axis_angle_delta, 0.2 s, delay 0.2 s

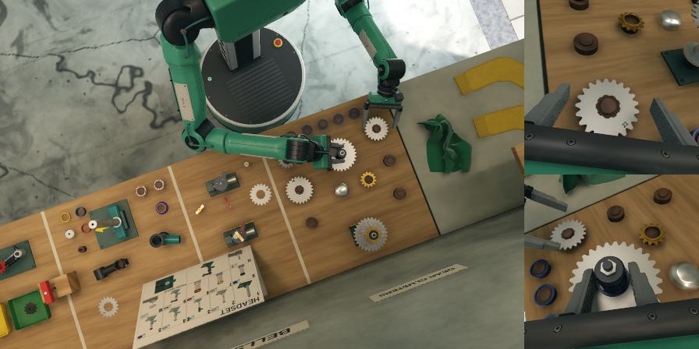R 618 42 111, 34 70 -63, 90 -44 0, 42. L 590 237 50, 67 -42 -61, -52 -85 0, 102. Base. Camera 652 -290 1457, -8 4 -100, 48 88 0

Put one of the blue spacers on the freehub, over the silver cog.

right position: 0.0 0.0 0.0; rotation: -0.23 0.97 0.04 0.2; gripper: 5.4
left position: 0.0 0.0 0.0
base: 0.0 0.0 0.0
